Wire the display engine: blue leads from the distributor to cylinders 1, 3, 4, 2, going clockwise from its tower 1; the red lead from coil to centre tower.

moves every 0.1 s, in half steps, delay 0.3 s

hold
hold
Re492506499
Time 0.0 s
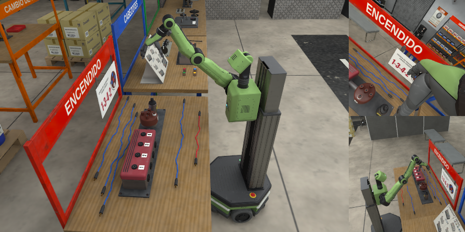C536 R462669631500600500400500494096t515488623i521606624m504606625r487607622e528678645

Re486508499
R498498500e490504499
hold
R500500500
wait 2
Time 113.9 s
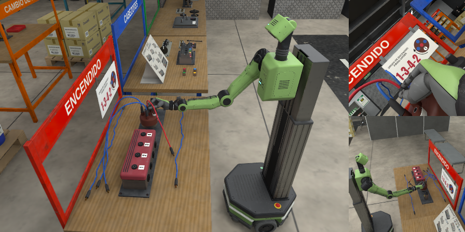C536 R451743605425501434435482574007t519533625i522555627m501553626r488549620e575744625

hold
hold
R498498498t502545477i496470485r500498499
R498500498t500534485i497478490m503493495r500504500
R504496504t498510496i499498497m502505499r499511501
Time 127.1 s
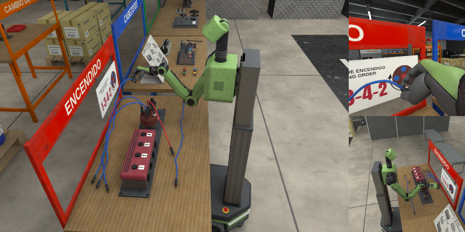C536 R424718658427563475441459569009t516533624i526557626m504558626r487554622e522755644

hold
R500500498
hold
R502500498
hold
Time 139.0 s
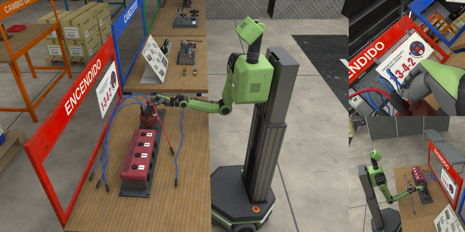C536 R452744613423507437437483575008t521537624i523561627m503559626r488553621e575764629

R496498498498500498500
R498492498498500500500
R498492498
hold
hold
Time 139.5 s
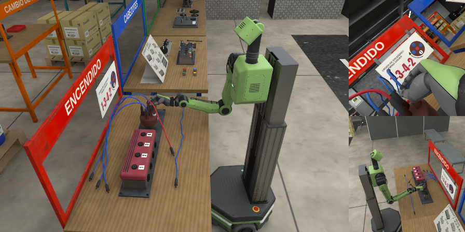C536 R452743613423507437436483575008t519536624i522560627m503558626r488553621e575764629

R498498498t501522492i499484495m501492497r500498499
R500500498t501500500i501500500m500499500r500499500
R506494503t500499500i500502500m500501500r500502500
R515486511t500498500i499503500m500503500r500503500
R526480522t500498499i499504499m500504499r500505500
R535480531502500500500t499493499i499507499m500507499r500510500
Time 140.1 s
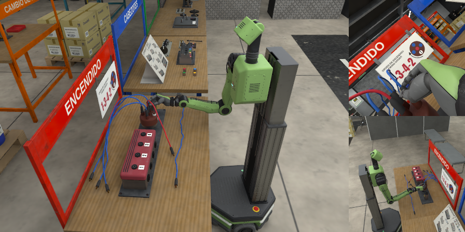C536 R453743614423507437436483575012t519534625i523561628m503559627r487553621e576764630

R534474537514500501500t497486499i499512498m501513499r500513501
R528472537526500499500t497483500i500515499m501516500r500516501
R519472530532500499500t497487500i500511499m501512500r500513501
R512474523536502500500r500511500
R508474519536502500500
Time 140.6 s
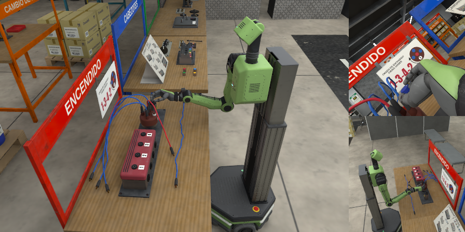C536 R461736622423513437436476573036t517522624i521574626m503573626r487568621e581764642

R506476520536502500500
R506476520536502500500
R508476517536502500500
R508478515536502498500
R508478515536502498500
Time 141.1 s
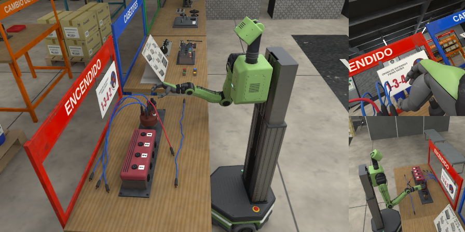C536 R463731628422533446437453562049t515515624i521579625m504579626r487579621e580761654

R508478517536502500500
R508478517536502500500
R508480515534502501500
R507482511532502499500
R505490508520502500500
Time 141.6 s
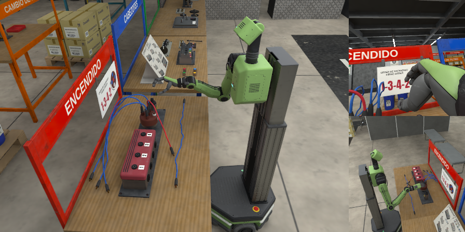C536 R465725633422549462438435544049t515515624i521579625m504579626r487579621e578757663

hold
hold
R500500500500500500500
B499500500
B492500502
